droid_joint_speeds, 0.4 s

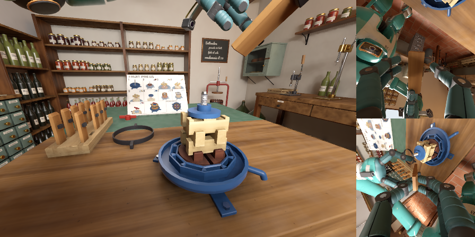R joints 97 74 -54 120 -67 56 15, 403 -37 365, 24 70 -67, -42 -55 -72, 5, tips 0 -12 145, 12 10 146, -12 10 146. L joints 95 46 -56 72 -46 99 34, 440 40 317, -46 -53 -72, 86 -47 -20, 60, tips 0 39 146, 12 -38 147, -12 -38 146. Torso joints 481. Base. Head 24 17. Camera 193 38 242, 87 39 -30, 41 -91 0

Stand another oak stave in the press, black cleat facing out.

[0.00, 0.00, 0.00, 0.00, 0.00, 0.00, 0.00, 1.00, 0.000, 0.000, 0.000, 0.000, 0.000, 0.000, 0.000, 0.000, 0.000, 0.15, -0.03, 0.01, -0.38, 0.02, 0.28, -0.12, 0.52, 0.000, 0.000, 0.000, 0.000, 0.000, 0.000, 0.000, 0.000, 0.000, 0.000, 0.000, 0.000, 0.000, 0.00, 0.00]
